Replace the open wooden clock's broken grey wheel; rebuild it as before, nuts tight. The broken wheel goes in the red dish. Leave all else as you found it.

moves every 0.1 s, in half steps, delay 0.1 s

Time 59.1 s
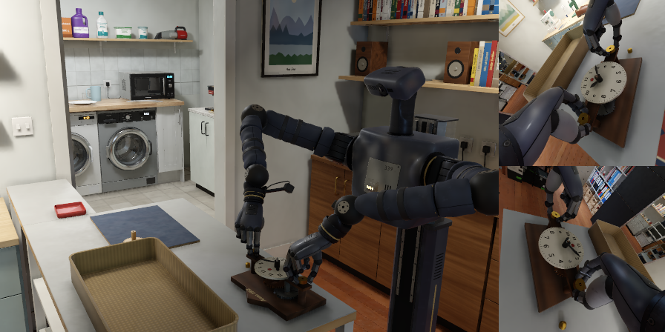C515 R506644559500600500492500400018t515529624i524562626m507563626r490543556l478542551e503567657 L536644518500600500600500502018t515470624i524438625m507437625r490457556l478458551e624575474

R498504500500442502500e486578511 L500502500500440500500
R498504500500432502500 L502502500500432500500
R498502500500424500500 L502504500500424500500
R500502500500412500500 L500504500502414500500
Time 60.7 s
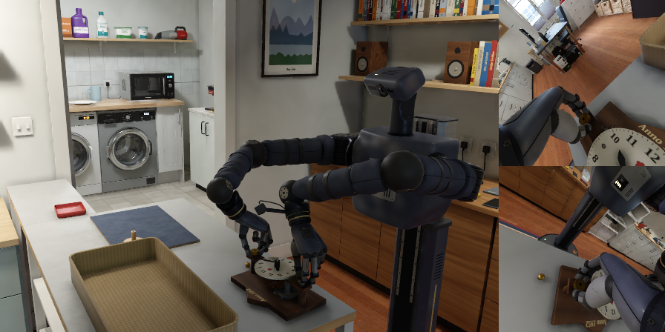C515 R506644559501600500596499527019t515529624i524562626m506563625r490543556l478542551e503588623 L536644518500600499463501593018t515471624i524438625m506438625r490457556l478458551e586568498

R500496500 L502496500
R500490500 L502490500
R500486502 L502486500
R500486502 L500486502t499492498i500504499m500506498
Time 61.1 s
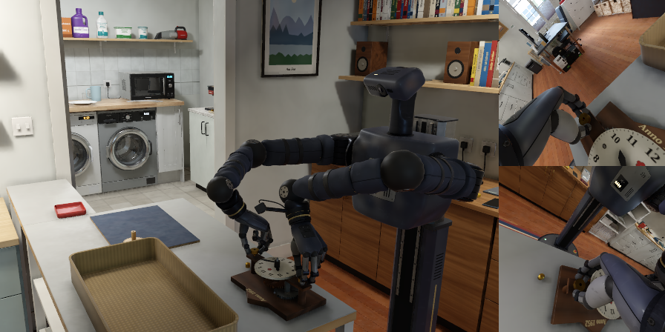C515 R505643559500600500596500527019t515529624i524562626m506563625r490543556l478542551e503587623 L536642518500600499463501593018t515471624i524439625m506438625r490457556l478458551e587567498

R500488500 L500488502t499493498i500503499m500505498
R500490500 L500490500
Li499502499
R502500500 L500500500
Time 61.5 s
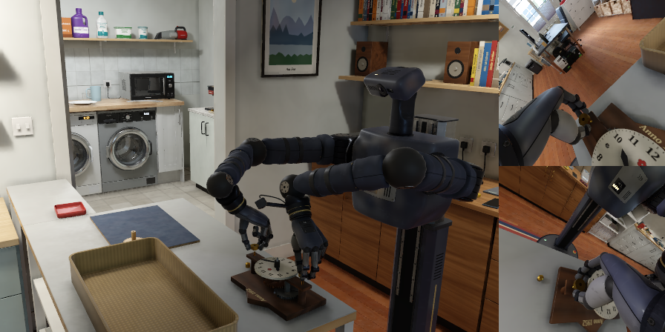C515 R505640559500600500596500527019t515529624i524562626m506563625r490543556l478542551e503586623 L537640518500600499463501593018t514472624i524439625m506438625r490457556l478458551e587566498

hold
hold
R494498508500512500500 L493486506500504500500
R483494516500526500500t501506499m500496499r500500501l500499501 L483472514500510500500t501494499r499500501l500500501
